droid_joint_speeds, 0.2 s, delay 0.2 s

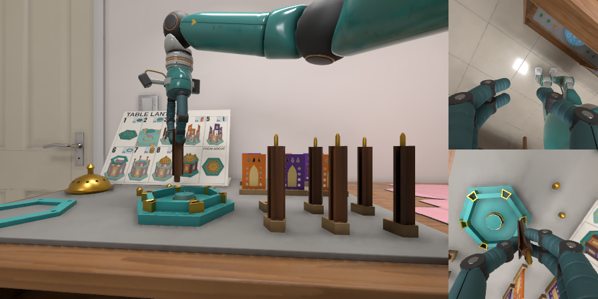R joints 121 45 -68 60 -86 103 -137, 626 -128 152, 4 1 -100, 100 -1 4, 2, tips 0 -10 144, 12 9 146, -12 9 146. L joints 155 106 -92 122 -54 110 -37, 327 323 235, 0 0 -100, 0 -100 0, 35, tips 0 27 145, 12 -25 146, -12 -25 146. Torso joints 404. Base. Head -25 0. Camera 180 -38 124, 91 -42 0, -42 -91 0

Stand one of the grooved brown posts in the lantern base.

[0.00, 0.00, 0.00, 0.00, 0.00, 0.00, 0.00, 1.00, 0.000, 0.000, 0.000, 0.000, 0.000, 0.000, 0.000, 0.000, 0.000, 0.00, 0.00, 0.00, 0.00, 0.00, 0.00, 0.00, 0.72, 0.000, 0.000, 0.000, 0.000, 0.000, 0.000, 0.000, 0.000, 0.000, 0.000, 0.000, 0.000, 0.00, 0.00, 0.00]
